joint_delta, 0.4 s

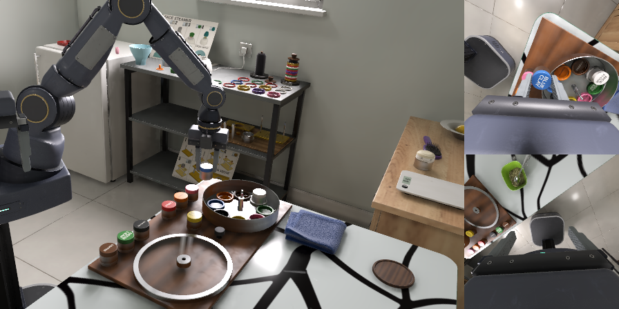R joints -27 39 21 74 -27 86 51, 443 44 328, 0 0 -100, 0 -100 0, 110. L joints 52 21 -23 98 3 43 -114, 195 604 108, 0 0 -100, 64 77 0, 39. Torso joints 495. Base. Camera 1133 45 655, -75 52 -42, 53 84 9

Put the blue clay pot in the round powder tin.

R500500500500500500501500 L426571513447484498608495 B500500500
